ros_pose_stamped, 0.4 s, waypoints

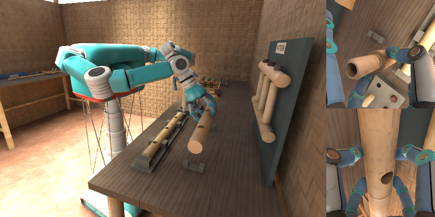R 680 -130 196, 57 12 -81, 71 -58 41, 53, tips 0 -35 122, 31 0 122, 0 31 122, -36 0 123. L 462 107 251, 59 -9 -80, -17 -99 -1, 20, tips 0 18 122, 80 0 120, 0 -16 122, -77 0 121. Base. Camera 878 -755 449, -51 79 -34, 84 55 2
right_pose: {position: {x: 0.6804, y: -0.1303, z: 0.1963}, orientation: {x: 0.838, y: 0.452, z: 0.294, w: 0.087}}
right_gripper: {position: 0.0534}
right_thumb: {thumb_x: 0.0000, thumb_y: -0.0355, thumb_z: 0.1225}
right_index: {index_x: 0.0315, index_y: 0.0000, index_z: 0.1222}
right_middle: {middle_x: 0.0000, middle_y: 0.0314, middle_z: 0.1222}
right_ring: {ring_x: -0.0357, ring_y: 0.0000, ring_z: 0.1227}
left_pose: {position: {x: 0.4623, y: 0.1071, z: 0.2509}, orientation: {x: 0.945, y: -0.082, z: 0.315, w: 0.021}}
left_gripper: {position: 0.0203}
left_thumb: {thumb_x: 0.0000, thumb_y: 0.0181, thumb_z: 0.1221}
left_index: {index_x: 0.0800, index_y: 0.0000, index_z: 0.1204}
left_middle: {middle_x: 0.0000, middle_y: -0.0156, middle_z: 0.1219}
left_ring: {ring_x: -0.0770, ring_y: 0.0000, ring_z: 0.1210}
base: {forward: 0.0000, left: 0.0000, turn_left: 0.000}

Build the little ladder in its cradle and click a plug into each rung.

right_pose: {position: {x: 0.7101, y: -0.1977, z: 0.2598}, orientation: {x: 0.838, y: 0.451, z: 0.296, w: 0.084}}
right_gripper: {position: 0.0387}
right_thumb: {thumb_x: 0.0000, thumb_y: -0.0161, thumb_z: 0.1157}
right_index: {index_x: 0.0050, index_y: 0.0000, index_z: 0.1113}
right_middle: {middle_x: 0.0000, middle_y: 0.0049, middle_z: 0.1113}
right_ring: {ring_x: -0.0072, ring_y: 0.0000, ring_z: 0.1120}
left_pose: {position: {x: 0.4695, y: 0.0081, z: 0.2519}, orientation: {x: 0.928, y: -0.193, z: 0.311, w: 0.061}}
left_gripper: {position: 0.0056}
left_thumb: {thumb_x: 0.0000, thumb_y: -0.0001, thumb_z: 0.1119}
left_index: {index_x: 0.0799, index_y: 0.0000, index_z: 0.1202}
left_middle: {middle_x: 0.0000, middle_y: 0.0093, middle_z: 0.1062}
left_ring: {ring_x: -0.0750, ring_y: 0.0000, ring_z: 0.1220}
